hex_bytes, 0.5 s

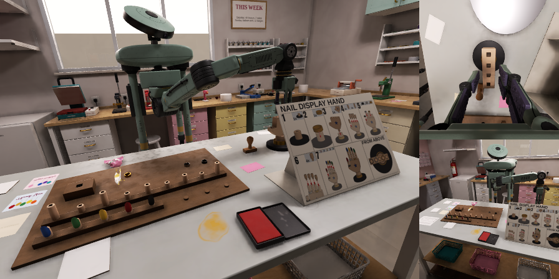R 321 197 894, 1 100 0, 49 0 -87, 40. Base. Camera 378, -2 34 94, 100 6 0

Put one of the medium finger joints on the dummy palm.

31388F7678037E88CDAB5800800800
